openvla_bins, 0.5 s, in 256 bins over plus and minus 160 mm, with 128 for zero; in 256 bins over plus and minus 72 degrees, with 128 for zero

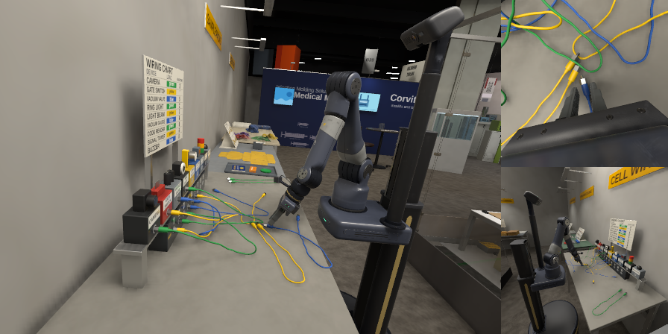R 84 205 964, -57 76 33, 24 -23 94, 23. Base. Camera 474, 9 -96 -26

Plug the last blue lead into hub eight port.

127 142 131 128 128 128 54 128 128 128
